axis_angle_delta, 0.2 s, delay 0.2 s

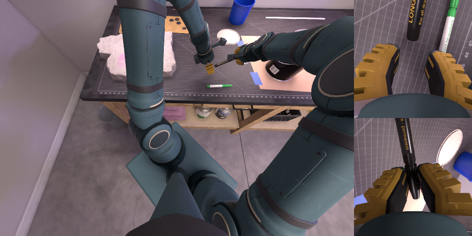R 617 191 142, 46 47 -76, 23 76 61, 10. L 509 272 86, 32 -30 -90, -61 -79 5, 34. Camera 48 41 579, 25 26 -93, 73 -69 0

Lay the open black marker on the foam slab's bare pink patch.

right position: 0.0 0.0 0.0; gripper: 0.4
left position: 3.6 -2.3 1.3; rotation: -0.67 -0.74 -0.02 1.5; gripper: 3.2
